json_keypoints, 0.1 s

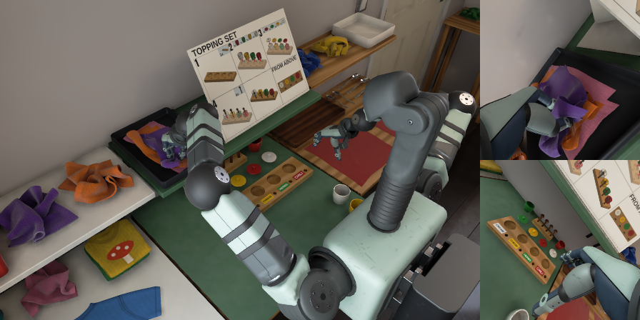R 400 -303 280, 0 0 -100, 100 -1 0, 81, tips 13 -11 103, 18 87 105, 3 90 106, -10 91 103. L 635 120 373, -1 0 -100, -100 1 1, 0, tips 13 -28 104, 18 -40 105, 3 -39 106, -11 -39 102. Base. Camera -126 573 1165, 54 -49 -69, -68 -73 -1
{"right": {"points": [400.6, -303.5, 399.5, 349.8, -302.5, 279.7, 450.4, -303.4, 279.3], "thumb": [12.7, -10.6, 103.2], "index": [17.7, 87.2, 104.9], "middle": [3.3, 89.8, 105.5], "ring": [-10.1, 90.6, 102.5]}, "left": {"points": [635.8, 119.6, 493.2, 625.2, 120.2, 373.2, 645.2, 120.0, 373.1], "thumb": [12.6, -28.0, 104.5], "index": [18.0, -40.1, 104.9], "middle": [2.7, -39.4, 106.0], "ring": [-10.8, -38.8, 102.4]}, "base": [0.0, 0.0, 0.000]}

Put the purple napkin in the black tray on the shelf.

{"right": {"points": [400.7, -303.5, 399.5, 350.0, -302.4, 279.7, 450.3, -303.4, 279.2], "thumb": [13.1, -10.1, 104.0], "index": [17.8, 88.6, 105.1], "middle": [3.4, 89.3, 105.5], "ring": [-10.0, 90.5, 102.6]}, "left": {"points": [635.9, 119.6, 492.7, 625.3, 120.2, 372.7, 645.3, 120.0, 372.6], "thumb": [13.1, -34.5, 102.0], "index": [17.5, -44.6, 103.9], "middle": [3.0, -47.9, 105.5], "ring": [-10.8, -47.9, 101.9]}}
